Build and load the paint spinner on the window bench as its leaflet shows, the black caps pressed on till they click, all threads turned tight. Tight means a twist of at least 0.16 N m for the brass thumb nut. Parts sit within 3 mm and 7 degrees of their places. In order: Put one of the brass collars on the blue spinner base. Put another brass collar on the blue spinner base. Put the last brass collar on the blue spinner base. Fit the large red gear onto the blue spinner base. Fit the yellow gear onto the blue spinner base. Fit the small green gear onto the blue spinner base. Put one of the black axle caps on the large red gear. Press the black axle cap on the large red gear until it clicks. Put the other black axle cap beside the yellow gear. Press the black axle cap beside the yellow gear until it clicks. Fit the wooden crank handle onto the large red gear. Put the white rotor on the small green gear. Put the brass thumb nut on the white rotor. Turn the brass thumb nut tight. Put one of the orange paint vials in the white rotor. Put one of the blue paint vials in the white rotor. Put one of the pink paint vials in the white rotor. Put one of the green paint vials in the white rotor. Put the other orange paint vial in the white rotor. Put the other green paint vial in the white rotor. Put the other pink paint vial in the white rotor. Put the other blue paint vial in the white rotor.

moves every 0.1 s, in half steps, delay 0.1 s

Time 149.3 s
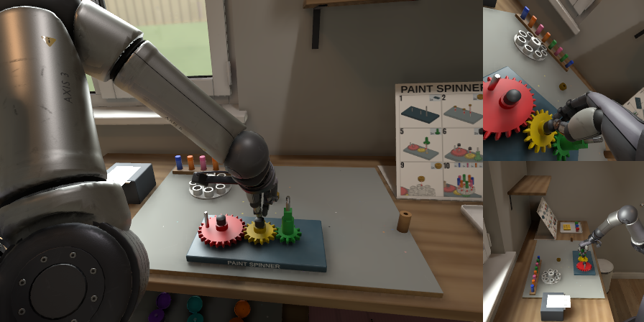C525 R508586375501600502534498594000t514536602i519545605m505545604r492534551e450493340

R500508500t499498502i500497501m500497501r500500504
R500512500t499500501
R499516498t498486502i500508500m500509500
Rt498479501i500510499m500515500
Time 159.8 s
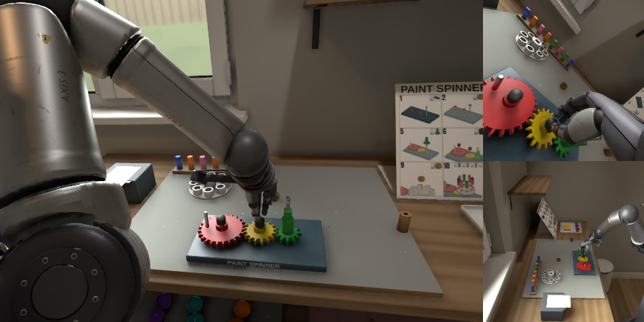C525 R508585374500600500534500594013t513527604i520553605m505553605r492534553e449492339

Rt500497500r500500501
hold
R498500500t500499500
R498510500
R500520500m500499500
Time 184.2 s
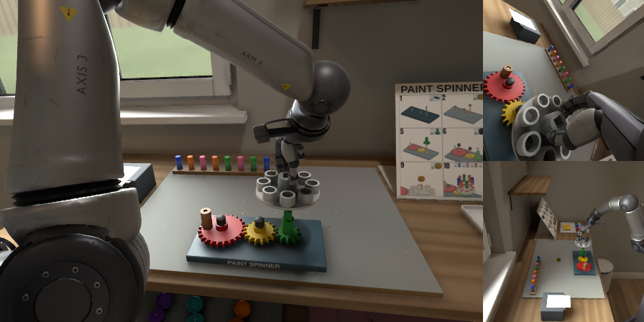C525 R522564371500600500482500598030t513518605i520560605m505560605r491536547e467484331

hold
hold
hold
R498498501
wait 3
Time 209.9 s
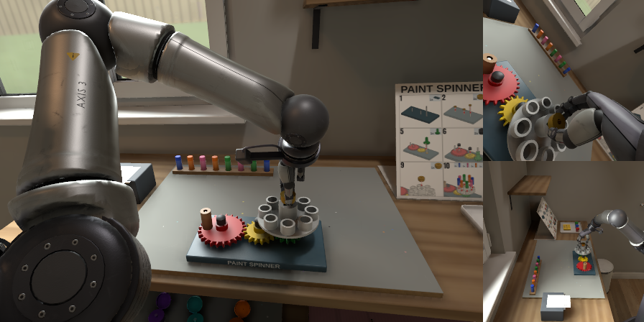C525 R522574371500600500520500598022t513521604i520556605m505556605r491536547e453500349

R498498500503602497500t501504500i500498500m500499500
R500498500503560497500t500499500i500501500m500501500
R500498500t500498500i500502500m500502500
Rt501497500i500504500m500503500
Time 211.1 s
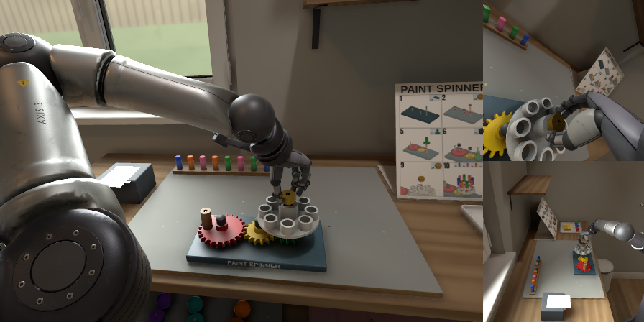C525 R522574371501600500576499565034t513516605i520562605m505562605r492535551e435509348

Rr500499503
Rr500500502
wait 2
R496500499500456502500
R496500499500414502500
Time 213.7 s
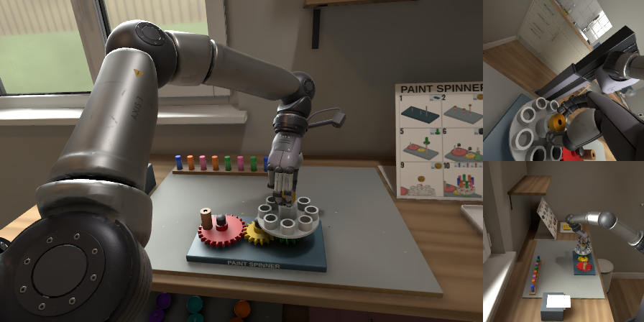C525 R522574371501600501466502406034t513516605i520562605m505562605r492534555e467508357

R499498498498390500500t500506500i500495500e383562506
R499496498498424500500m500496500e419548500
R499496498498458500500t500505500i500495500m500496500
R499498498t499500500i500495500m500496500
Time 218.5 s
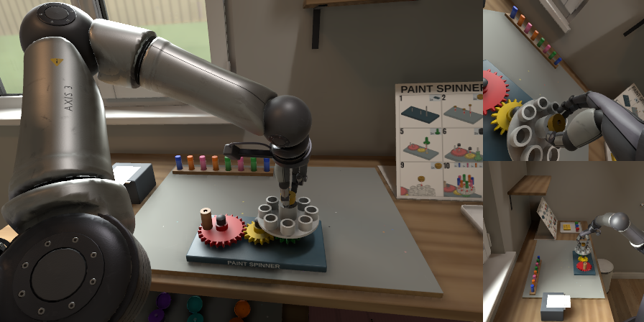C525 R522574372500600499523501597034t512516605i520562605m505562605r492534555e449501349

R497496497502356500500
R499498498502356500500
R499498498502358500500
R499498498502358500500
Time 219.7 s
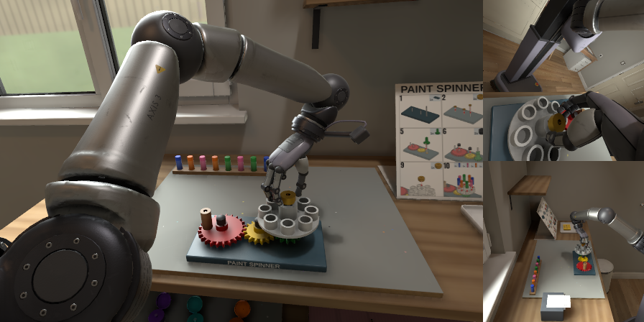C525 R522574371501600501414501449034t512516605i520562605m505562605r492534555e479505354

R500496500500358500500e414522522
R498498500498358500500e379544529
R499498498498358501500e357560526
R497498497496362501500t500505500i500496500m500496500e355568517
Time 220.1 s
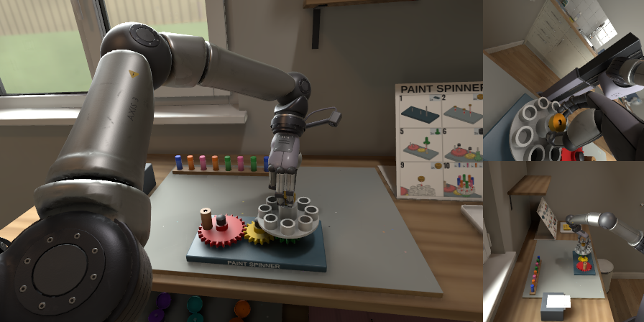C525 R522574371501600502474502403034t512516605i520562605m505562605r492534555e467508357

R499498498498390501500t500506500i500495500e383562508
R499498498498424500500t500506500i500495500m500496500e419548502
R499498498498458500500t500501500i500495500m500496500
R499498498t500500499i500495500m500496500
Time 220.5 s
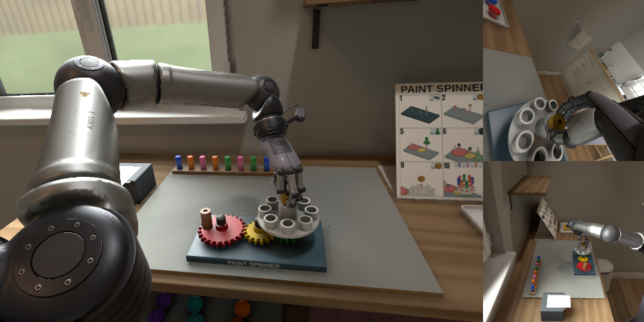C525 R522574371501600501528501404026t513519605i520558605m505559605r492534555e448517359

Ri500499500m501496500
R498498500500504500500t500505499i500499499m501500500
R498498500502544500500t501511498i499496499m500498499r500500499
R498498500502588500500t501513498i499495499m500497499r500500497
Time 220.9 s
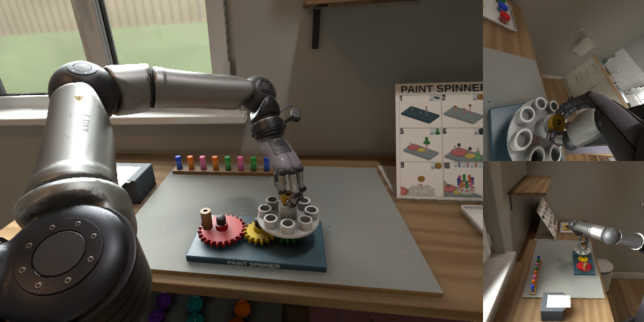C525 R522574371501600500534500406025t513519604i520556605m506557605r492534555e445519359

R500498498502622500500t501511498i499494499m499496498
R499498498500636500500m500495498e604508522
R499498498500642500500t502512497i499492498m500494498r500500498e607492510
R499498498500644502500t503513497r500500498e608458488
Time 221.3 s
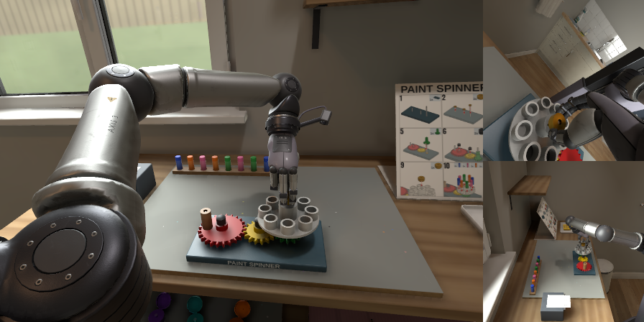C525 R522574371501600501473501404023t512521604i520556606m505557605r492534552e457521363

R499498498501646502500t503514497r500500498e610428466
R498498500501646502500m499494498r500500498e601414449
R498498500501646502500t504514497r500500498e583418442
R496498499500646502500i499492497m500493497r500501498
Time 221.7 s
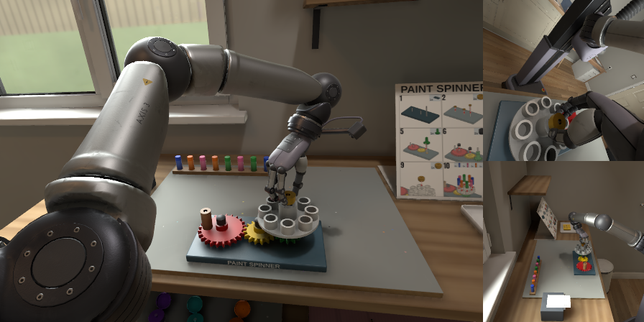C525 R522574371502600501418502443022t512522604i520556606m505557605r492534550e473512359

R496498499501646502500
R496498499501646502500t503511497i499492498m500495498r500501499
R498498500501648502500t503513496m500494498r500501499e474468479
R498498500501648502500t503514496
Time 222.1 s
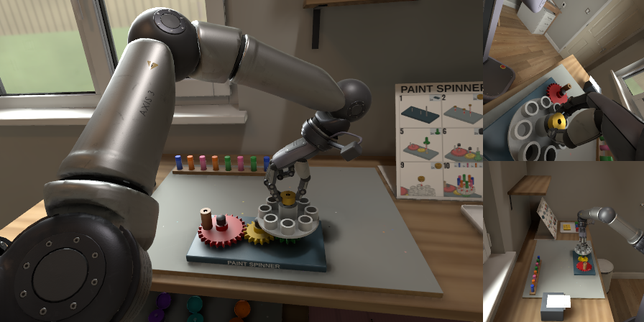C525 R522574371501600501404501528023t513521605i520556605m505556605r492535548e478504353

R498498500502646500500r500501499
R498498500500646500500
R498498500500646500500
R498498500502646500500
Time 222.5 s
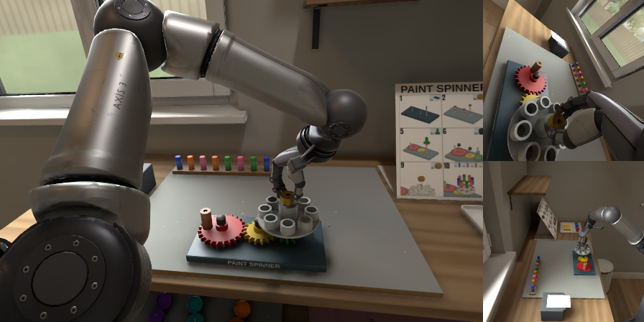C525 R522574371501600500454500589022t513521604i520556605m505556605r492536547e470500351

R498498500502646500500
R498498500502644500500
R498498500502644500500
R498498500502638499500t502511498i499494499m499496499
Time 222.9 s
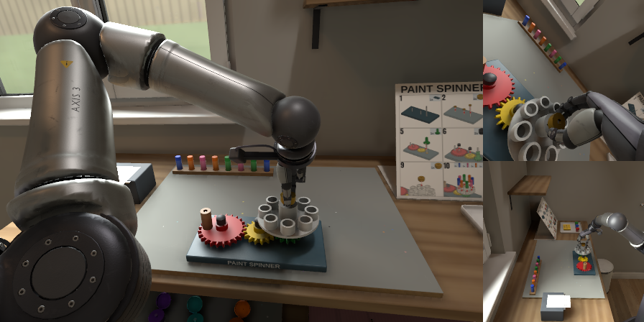C525 R522574371500600500531500595022t513521604i520556605m505556605r492536547e452503351

R498498500502602499500t501504500i500498500m500499500
Rt500499500i500501500m500501500
R500498502500524498500t500498500i500502500m501502500
Rt501497500i500503500m500503500
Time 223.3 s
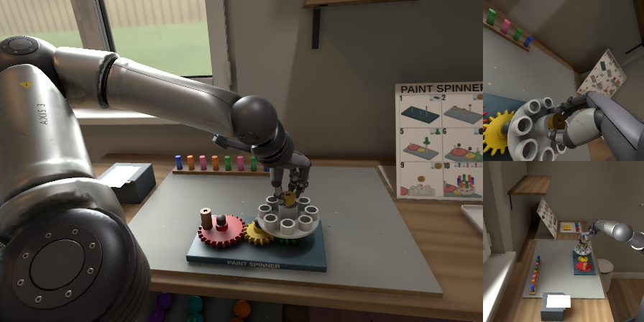C525 R522574371500600501574499567025t512519605i521557606m505557605r492536547e436510349

Rt501496500i500504500m500504500
hold
hold
Rt500500499i500502500m500501500r500499504
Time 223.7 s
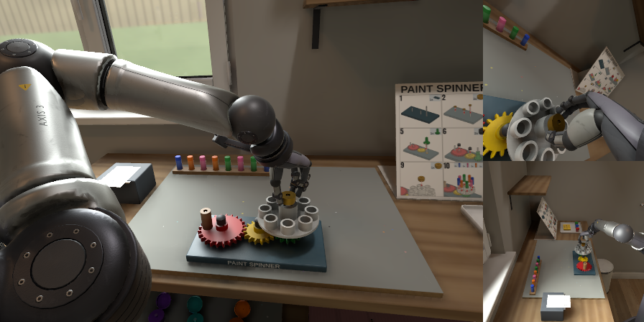C525 R522574371501600501576499565033t513516605i521561606m505561605r492536547e435510349

Rm500501500r500498505
Rt500501500m500501500r500498506
Rr500499504
Rr500500503
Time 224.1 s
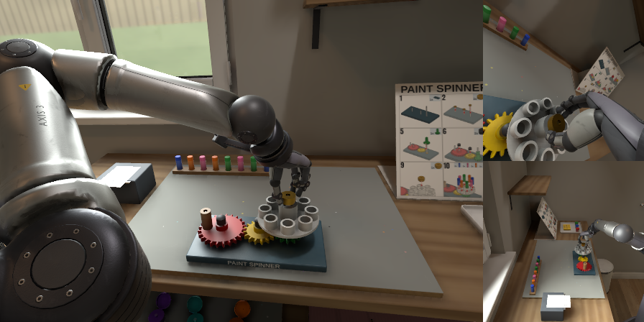C525 R522574371501600501576499565034t513516604i521562606m505562605r492534552e435510349

Rr500500502
hold
Ri499500500r500500501
hold
R499498498500494500500
R499500498500458500500
R498500500500416500500e573460512
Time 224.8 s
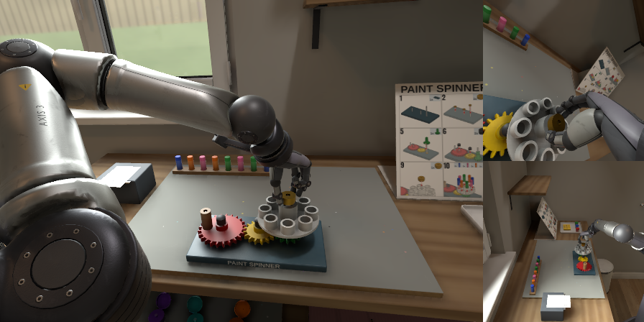C525 R522574371501600500576499566034t513516605i520562606m505562605r492534555e435510349

R498498500500384500500
R500498500500366500500
R499496498502360499500
R499496498502358499500
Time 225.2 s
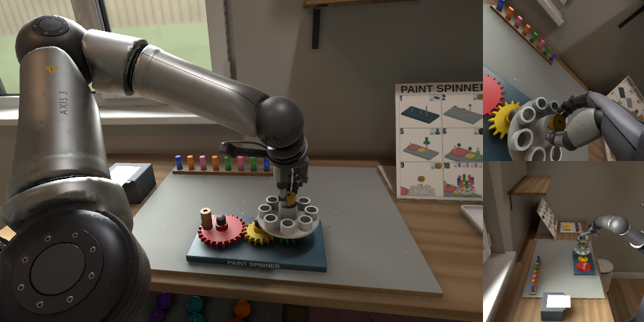C525 R522574372500600499533501594034t513516605i520562606m505562605r492534555e448504351

R499496498502360500500
R497498497502360500500
R499498498500360500500
R499498498500360500500
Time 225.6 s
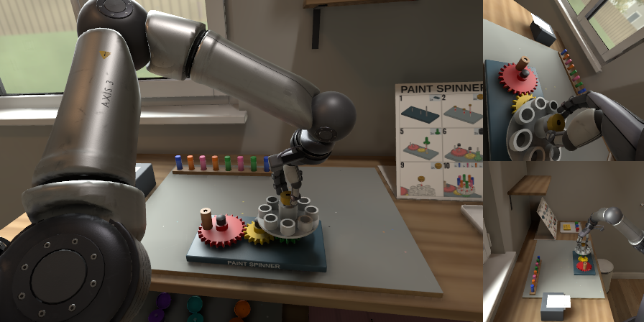C525 R522574372501600500458501591034t513516605i520562606m505562605r492534555e467500351

R499498498500360500500
R499498496500360500500
R499498496500360502500e543512501
R499498498500360502500
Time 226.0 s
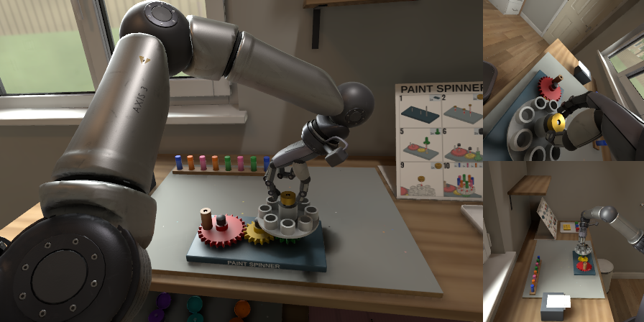C525 R522574371501600500407501535034t513516605i520562606m505562605r492534555e478503352

R500498498500360500500
R500498498500360500500
R500498500500360500500
R498498500498360500500e447510515
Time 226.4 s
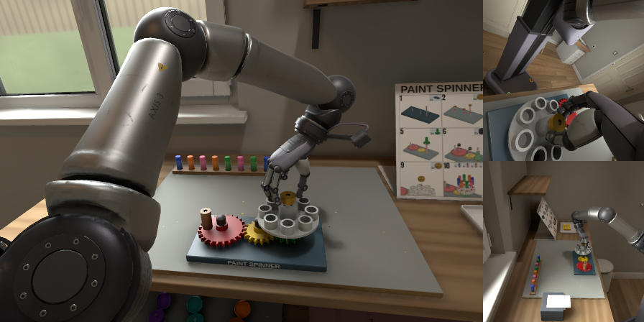C525 R522574371501600501408501461034t513516605i520562606m505562605r492534555e480505353

R500496500498360500500e416522522
R499498498498360500500e384540528
R499498498498360500500e361558529
R496498499498364501500t499504500i500494500m500496500e357568520
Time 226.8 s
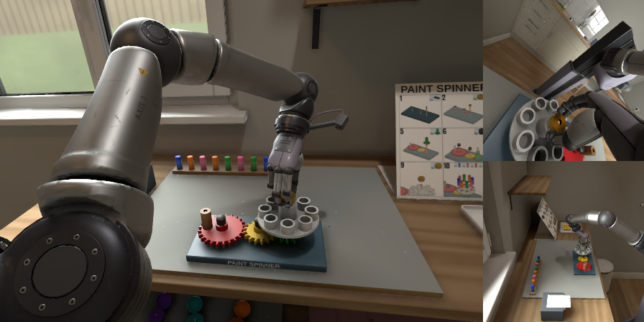C525 R522574371501600501461502408034t513516605i520562606m505562605r492534555e469507357

R496496499498392501500t499505500m500495500e384562510
R498496500498424501500i500493499m500495500e419548502
R499498498498458500500t500505500i500493499m500495500
Rt500501500i500497500m500499500
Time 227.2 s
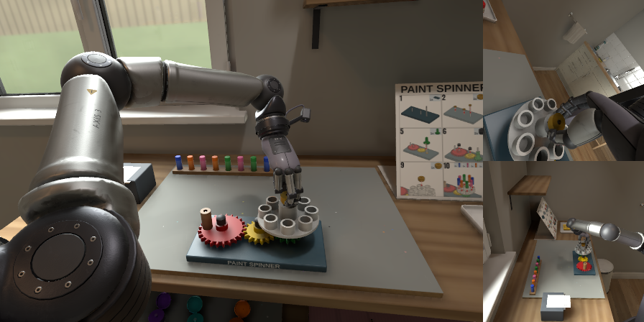C525 R522574371500600501522501403026t513520605i520558606m505558605r492534555e449517359

Rt501507498i500496499m500498499r500500499
R500498500500504500500t501513497i499494498m500496498r500500497
R500498500502542500500t501515496i499492498m500494498
R500498500502586500500i499492498
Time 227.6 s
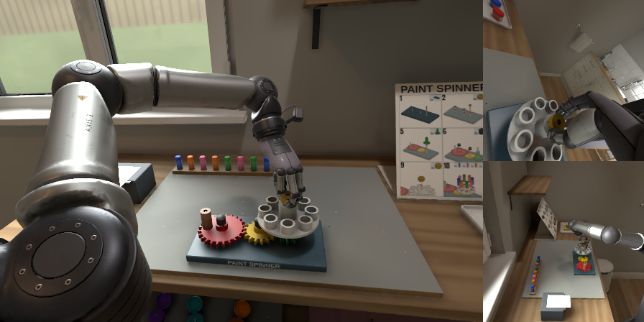C525 R522574371501600500530500405024t513521604i520557606m505557605r492534554e447519359

R500498498502620500500t502514496i499491498m500493498r500500498
R499498498500636500500r500500498e600508521
R499498498500642500500r500500498e603490507
R499498498500644502500e607456486
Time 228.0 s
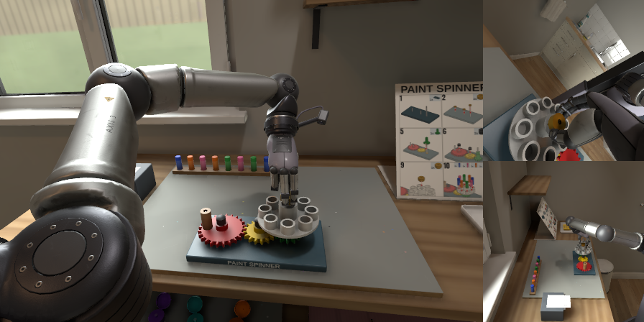C525 R522574371501600501478501402022t511522604i520556606m506557605r492534551e458521363

R499498498501644502500t505514497r500500498e606426463
R498498500501644502500e598414446
R498498500501644502500e579418441
R496498499500646502500i498491497r500501498
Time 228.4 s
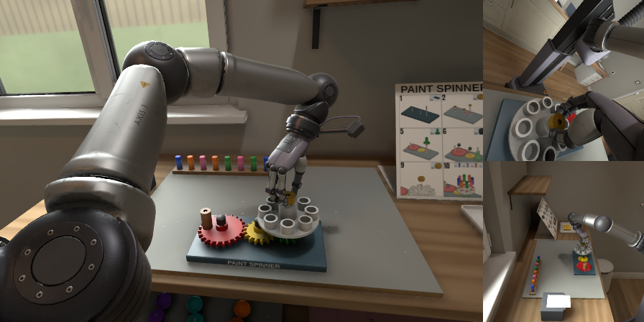C525 R522574371502600501416502446022t511522604i520556606m506557605r492534549e474512359

R496498499500646502500e519454464
R498498500501646502500
R498498500501646502500
R498498500502646500500t504514496m499494498r500501499
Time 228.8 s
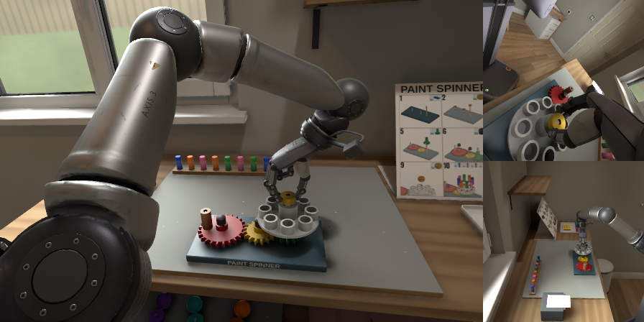C525 R522574371501600500402501521022t512522605i520556605m506556605r492535547e479503352

R498498500502644500500
R498498500502644500500
R498498500502644500500
R498498500502644500500
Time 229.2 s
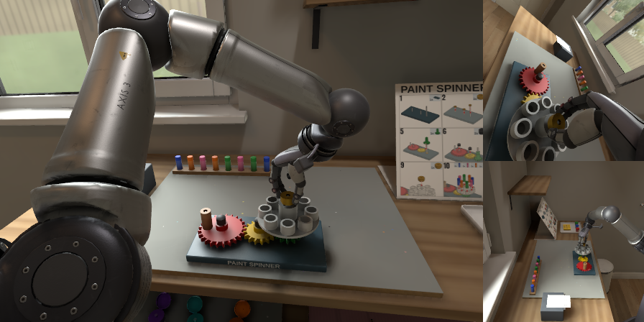C525 R522574371501600500446500584022t513521605i520556605m505556605r492536547e470500351

R498498500502644500500
R498500500502644500500
R498500500500644500500
R498498500502636500500t503511498i499494499m500496499
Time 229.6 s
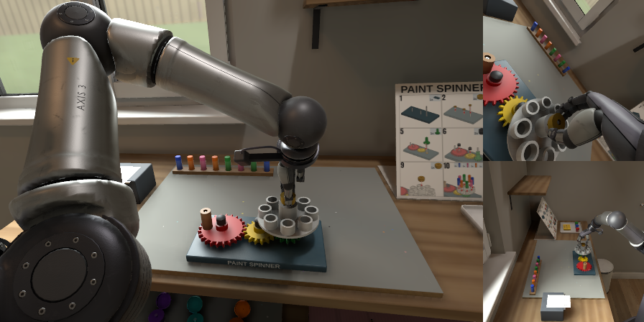C525 R522574371500600500522500598022t513521604i520556605m505556605r492536546e451502351

R498498500502600499500t501504500i500498500m500499500
Rt500499500i500501500m500501500
R500500500500524498500t500498500i500502500m500502500
Rt501497500i500503500m500503500
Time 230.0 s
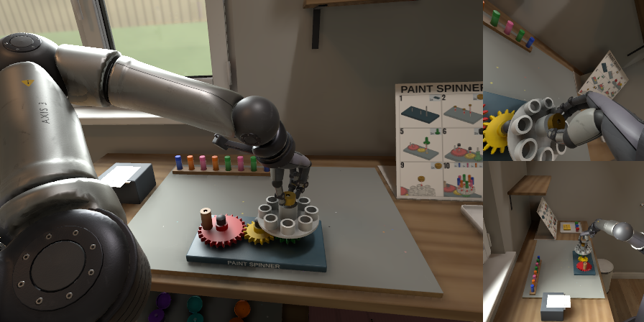C525 R522574371500600501572499570024t512521605i520557606m505556605r492536546e436509349

Rt501496500i500504500m500504500
R498498501t501496500i500504500m500504500r500499504
Rt500498500m500503500
Rr500499504
